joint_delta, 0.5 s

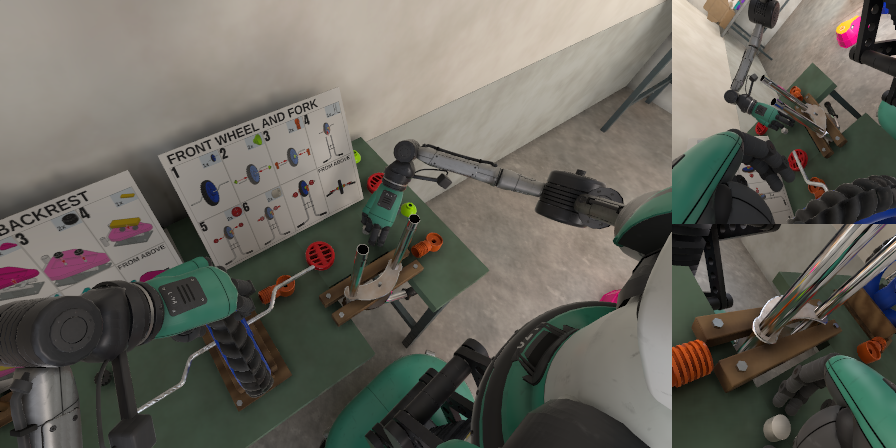R joints 40 35 -44 74 85 -84 -94, 451 -175 18, 1 0 -100, -38 92 -1, 36, tips 15 21 124, 23 72 125, 6 72 125, -10 40 66, -21 39 60. L joints 34 65 -9 115 107 -94 -61, 393 256 324, 17 -1 -99, 12 99 1, 36, tips 15 -21 124, 24 -73 125, 6 -72 125, -10 -40 66, -22 -40 60. Torso joints 282. Base. Camera 193 259 804, 38 -39 -84, -65 -75 5

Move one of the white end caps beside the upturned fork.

R503497498495499497502488t500506500i500493500m500493500r500500500l500500500 L500500500500500500500501t500500500i500500500m500500500r500500500l500500500
